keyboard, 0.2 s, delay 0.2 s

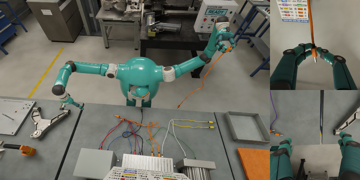R -487 896 495, -1 100 1, -100 -1 7, 126, tips 0 -75 146, 12 74 147, -12 74 147. L 501 439 602, -17 15 -97, 98 1 -17, 9, tips 0 11 145, 12 -15 146, -12 -15 147. Base. Camera 1972, 0 80 60, 100 0 0

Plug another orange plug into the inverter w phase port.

L> d1 r23 k1 q1 x9
